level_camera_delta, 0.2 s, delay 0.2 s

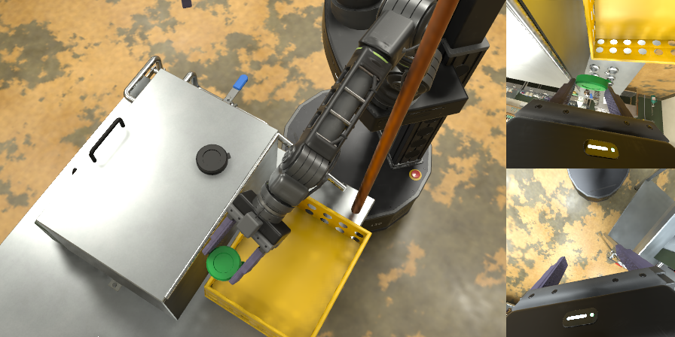R -200 1099 1042, 0 100 0, 23 0 -97, 110. L -72 1035 281, -58 65 -49, 68 6 -73, 66. Camera 2167, -1 91 42, 100 1 0

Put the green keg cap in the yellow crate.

R500500500500500500500 L552589489505491491486
